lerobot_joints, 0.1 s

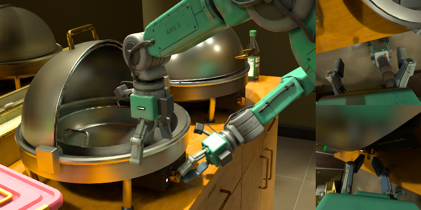R joints 83 43 77 110 -154 -17 130, 565 -63 55, 52 74 -42, 1 -50 -87, 21. L joints 145 -6 19 83 -7 -62 22, 549 127 211, 0 0 -100, 0 -100 0, 116. Torso joints 280. Camera 134 856 619, 45 -83 -34, -89 -46 -4
{"right_j1.pos": 83.0, "right_j2.pos": 42.9, "right_j3.pos": 76.9, "right_j4.pos": 110.3, "right_j5.pos": -154.0, "right_j6.pos": -16.9, "right_j7.pos": 130.2, "right_grip.pos": 18, "left_j1.pos": 144.8, "left_j2.pos": -5.9, "left_j3.pos": 18.7, "left_j4.pos": 82.7, "left_j5.pos": -6.9, "left_j6.pos": -62.2, "left_j7.pos": 21.9, "left_grip.pos": 100, "t1.pos": 280.1}

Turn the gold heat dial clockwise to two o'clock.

{"right_j1.pos": 81.5, "right_j2.pos": 45.6, "right_j3.pos": 79.7, "right_j4.pos": 113.1, "right_j5.pos": -149.1, "right_j6.pos": -18.5, "right_j7.pos": 123.8, "right_grip.pos": 30, "left_j1.pos": 144.7, "left_j2.pos": -6.0, "left_j3.pos": 18.6, "left_j4.pos": 82.9, "left_j5.pos": -6.9, "left_j6.pos": -61.9, "left_j7.pos": 21.9, "left_grip.pos": 100, "t1.pos": 282.4}
